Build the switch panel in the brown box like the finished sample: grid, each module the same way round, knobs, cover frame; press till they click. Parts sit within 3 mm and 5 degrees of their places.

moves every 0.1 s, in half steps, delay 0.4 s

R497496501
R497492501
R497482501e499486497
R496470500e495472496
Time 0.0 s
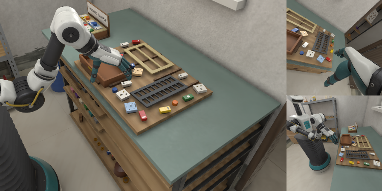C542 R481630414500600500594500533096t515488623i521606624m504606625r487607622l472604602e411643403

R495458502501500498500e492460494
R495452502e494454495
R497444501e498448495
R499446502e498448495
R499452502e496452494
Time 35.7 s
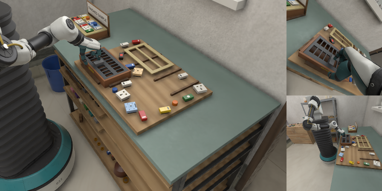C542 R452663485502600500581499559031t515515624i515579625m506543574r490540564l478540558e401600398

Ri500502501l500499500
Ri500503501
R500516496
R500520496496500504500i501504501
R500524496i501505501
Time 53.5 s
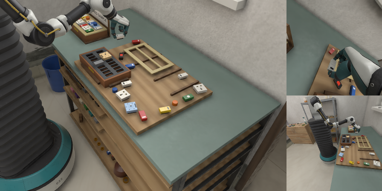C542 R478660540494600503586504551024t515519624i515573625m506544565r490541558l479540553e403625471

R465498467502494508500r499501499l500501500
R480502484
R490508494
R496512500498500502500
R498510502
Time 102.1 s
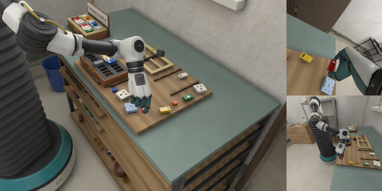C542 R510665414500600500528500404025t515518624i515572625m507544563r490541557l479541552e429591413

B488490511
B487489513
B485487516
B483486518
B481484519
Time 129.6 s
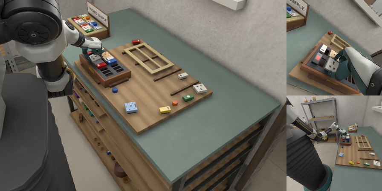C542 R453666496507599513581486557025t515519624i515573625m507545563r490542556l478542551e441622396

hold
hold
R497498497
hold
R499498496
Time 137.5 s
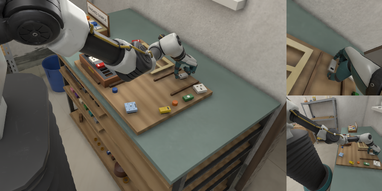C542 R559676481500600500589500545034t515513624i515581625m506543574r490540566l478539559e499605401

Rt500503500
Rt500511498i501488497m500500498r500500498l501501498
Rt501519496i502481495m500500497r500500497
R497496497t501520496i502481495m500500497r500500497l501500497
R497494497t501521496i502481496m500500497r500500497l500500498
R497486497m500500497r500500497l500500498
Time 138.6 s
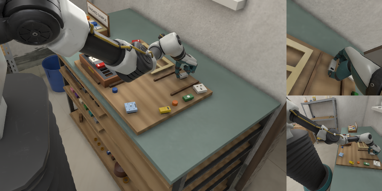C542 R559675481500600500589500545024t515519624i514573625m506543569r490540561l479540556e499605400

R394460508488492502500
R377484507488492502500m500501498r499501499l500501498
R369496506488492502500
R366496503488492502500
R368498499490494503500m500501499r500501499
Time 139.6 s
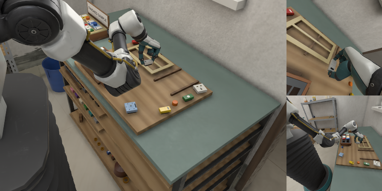C542 R513659482498599486584509553025t515519624i515573625m506545563r490542556l478542551e491615394

R447498493496498501500
R468498496
R487504498
R496510498
R497510497
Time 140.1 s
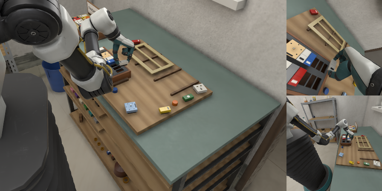C542 R486659480497598480582514555025t515519624i515573625m506545562r490542556l478542551e471621396

R497506497
R499502498
R499500498
hold
hold
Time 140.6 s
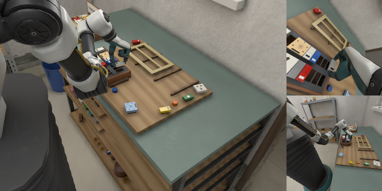C542 R484661480497598479582514555025t515519624i515573625m506545562r490542556l478542551e467622396

hold
R499498496
R500502494
R500506494
R500508497
R499508498
R499508498
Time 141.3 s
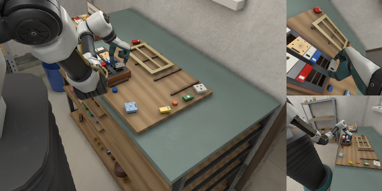C542 R484662480497598479582514555025t515519624i515573625m506545562r490542556l478542551e467622396

R497504500
R497500500
R498496501501500502500
R498496501503500503500
R500498497508500506500
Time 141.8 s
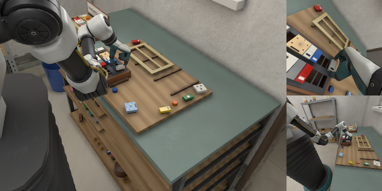C542 R484666480497598479582514555025t515519624i515573625m506545562r490542556l478542551e467623395

R502500493512500508500
R504500492515500508500
R505498493515500508500
R500498494508500506500
hold
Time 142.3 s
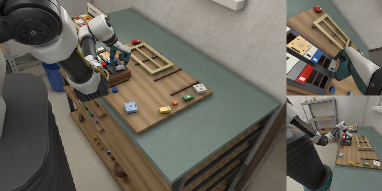C542 R484666480494598483582515556025t515519624i515573625m506545562r490542556l478542551e468623394

hold
hold
Rt502521495r500501499
R500496500
hold
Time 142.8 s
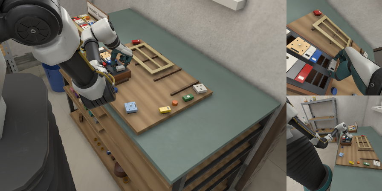C542 R484666479489599490581515557025t515519624i515573625m506545562r490542556l478542551e473624389

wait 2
Rt501510498i501490498
R499498498t499500500i500499500
Rt500498500i500502500
Rt500496500i500504500
R499496498
hold
Ri500501500m500499503r500499502l500499502
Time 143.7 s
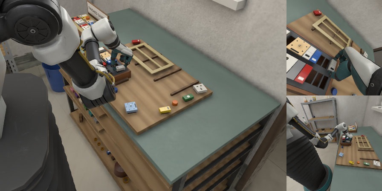C542 R484666480489599490581515557027t515518624i515574625m506545562r490543556l478542551e473624389

Ri500501500m500498507r500499503l500499503
R500488500502500499500m500498508r500498507l501497504
R504474502503500497500t500501500m500499507r500500505l501498505
R515472508508500491500m500500505r500499503l500500503
R530484519513500481500r500500502l500500503
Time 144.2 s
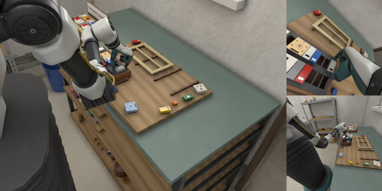C542 R484666480489599490581515557032t515514624i515578625m506544564r490542557l478541552e473624389

R528500518513500481500r500500502
R513512510507500489500r500500502l501499502
R501520502r500500502l500500502
R499520498
R499524496r500500501
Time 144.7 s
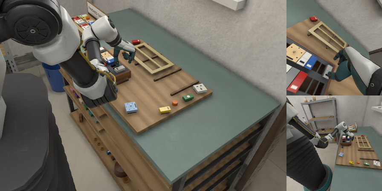C542 R490663483498600497582503557031t515515624i515578625m506543573r490541563l478539557e474624390

hold
hold
R508492491t501497501i500503500
R523468483497502497500t502497501m500500501
R558460467498504494500
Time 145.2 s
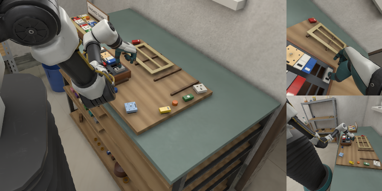C542 R491665484500600499582500558031t514515624i515578625m506543574r490541566l478539560e473624390

R590472442492506491500t500499500
R608484430488508492500t499500500
R611490430489508493500
R612494431489506493500
R611496433488506492500
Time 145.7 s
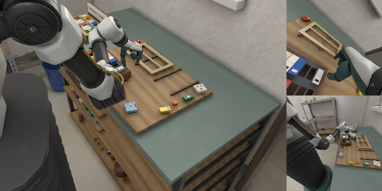C542 R500660479502600496583500556035t516512625i515581625m506543574r490541566l478539560e481623387

R612496434488508492500
R609496434488508492500
R608498435486508493500
R600504439488508495500
R578518453490506495500
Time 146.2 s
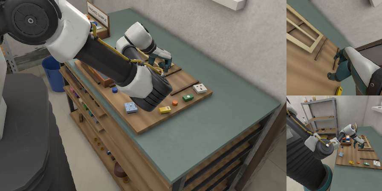C542 R531659460509599485587500550036t515512625i515581625m506543574r490541566l478539560e511608374

R554530468493504495500
R527528482
R506520495
R499516498
R497514500
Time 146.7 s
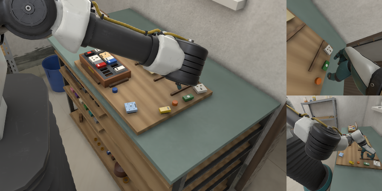C542 R557663444512596475590500544036t515512625i515581625m506543574r490541566l478539560e529583370

R497510500
R497506500
R497500500
hold
hold
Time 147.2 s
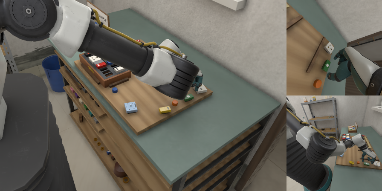C542 R559669443513596474590500544036t515512625i515581625m506543574r490541566l478539560e525592368

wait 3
R497496500
hold
hold
R498510501
R497522503
R498524501
R498520501
R497514500
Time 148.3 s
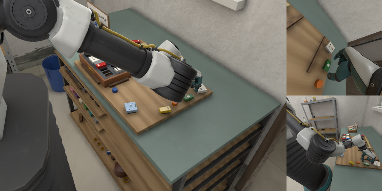C542 R559669443513596474590500544036t515512625i515581625m506543574r490541566l478539560e524594368

R497506500
R499502498
hold
hold
hold
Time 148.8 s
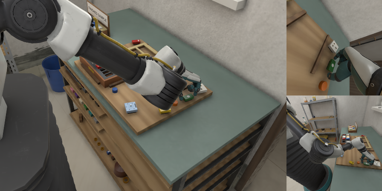C542 R559676443513596474590500544036t515512625i515581625m506543574r490541566l478539560e519601368

Rt500505500i500495500
hold
Ri500495500
Rt500504500i500495500
Rt500504500i500495500
Rt500504500i500495500
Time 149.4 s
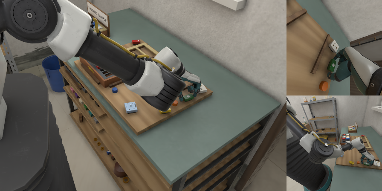C542 R559676443513596474590500544032t515514625i515579625m506543574r490541566l478539560e518602368

R497496500i501495499m500500499
Rt501512498i502488498m500500497r500500498l501500498
Rt501520496i502481496r500500497
Rt502521495i502481495m500500497l501500497
R497484500t501522495i502479495m500500497r500500497
R497466500t502521495m500500497r500500497l501500497
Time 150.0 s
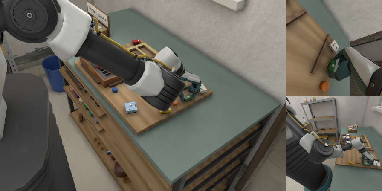C542 R559676443513596474590500544026t515517625i515574625m506543574r490541566l478539560e518602368

R487440503502500499500m500500497
R468416509504498499500m500500497r500500497l500500498
R433422520504496499500m500500497l500500498
R394452529506494500500
R372480538507494499500t501521495m500500497r499501498l500501498
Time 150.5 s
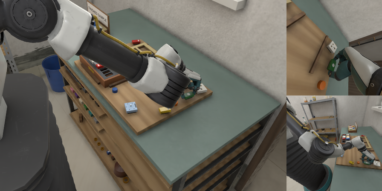C542 R559672443513596474590500544024t515519624i515573625m506543569r490540561l479539555e521599368

R365492541507494499500
R362496544507494499500
R363498543509494498500m500501499r500501499l500501499
R362500541509494498500
R365500541509494498500
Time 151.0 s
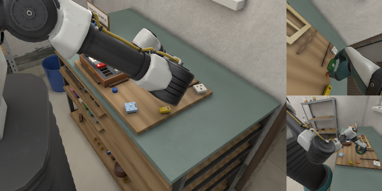C542 R536659450515597481588496548024t515519624i515573625m506543564r490541558l479540553e523596368

R367500541509494498500m500501500r500501499l500501499
R370498539509492498500
R382498534507494499500
R403498527506496500500
R430498520506496500500
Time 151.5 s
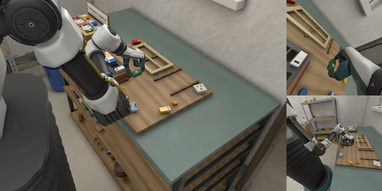C542 R500659462518598489585490552024t515519624i515573625m506544563r490542557l478541551e485625374

R456498513
R475502505503498500500
R490506501
R496510498501500502500
R499508498
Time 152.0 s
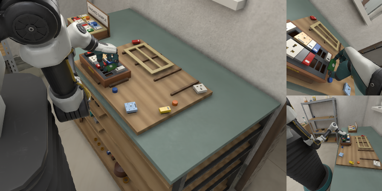C542 R474659470519598496582486555025t515519624i515573625m506545563r490543556l478542551e456630380

R499506498
R499502498
R499500498
hold
hold
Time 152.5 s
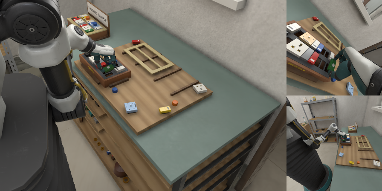C542 R472662471519598497582486556025t515519624i515573625m506545563r490543556l478542551e453630380

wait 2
R497504497
R496512495
R496514495499500498500
R499510498
R500504497
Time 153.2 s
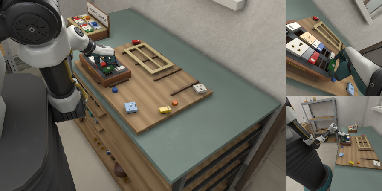C542 R472662471519598497582486556025t515519624i515573625m506545563r490543556l478542551e453630379

hold
R499496496
R499496496499498498500
R496500498492500494500
R494502502488500489500
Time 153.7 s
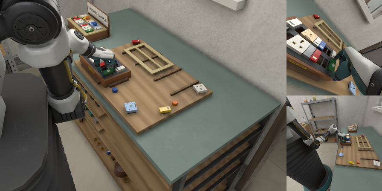C542 R472666470519598496582486556025t515519624i515573625m506545563r490543556l478542551e453630379

R494502505487500490500
R494500505488500492500
R494498502493500495500
R497496500497500497500
hold
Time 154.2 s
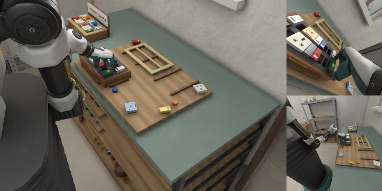C542 R472666470524597490581485557025t515520624i515574625m506545563r490543556l478542551e451630380

hold
R499498498t500510498i501489498
Rt499500500i500499500
Rt500498500i500502500
Rt500496500i500504500
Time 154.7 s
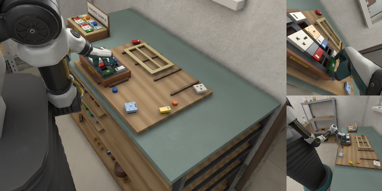C542 R471666470528595486580485558025t515520624i515574625m506545563r490543556l478542551e449629383

Ri500504500
hold
Rm500499502r500499502l500499501
Rt501500500m500499505r500500503l500498504
R497488497500500503500r500500503
